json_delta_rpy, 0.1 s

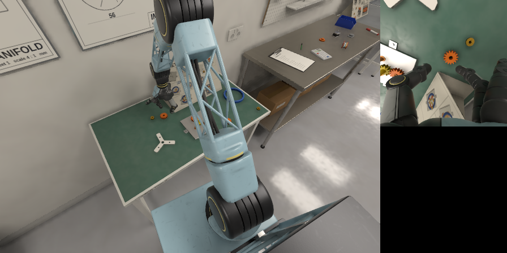R 737 -18 90, 0 0 -100, 83 56 0, 58, tips 0 -42 176, 30 122 160, 0 39 178, -30 124 157. Camera 7 171 868, 55 -27 -79, -44 -90 0

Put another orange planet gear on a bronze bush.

{"arm": {"position": {"x": 3.7, "y": 4.8, "z": -6.7}, "rotation": {"roll": -0.2, "pitch": 0.3, "yaw": -2.1}, "index": {"index_x": 0.0, "index_y": -0.8, "index_z": 1.3}}}
